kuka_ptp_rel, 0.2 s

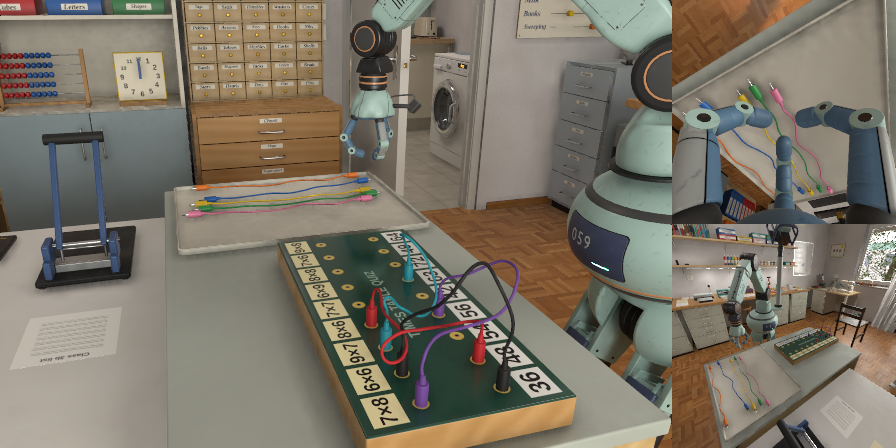R joints 45 37 95 6 44 -84, 372 -379 113, 0 1 -100, 82 57 0, 28, tips 0 -22 132, 19 11 132, -19 11 132. Torso joints 302. Base. Camera 768 777 436, -24 -90 -37, -96 26 0

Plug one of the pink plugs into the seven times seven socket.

PTP_REL {A1 0.61, A2 4.45, A3 -1.51, A4 0.41, A5 -2.88, A6 -1.12}
GRIP(28.1)
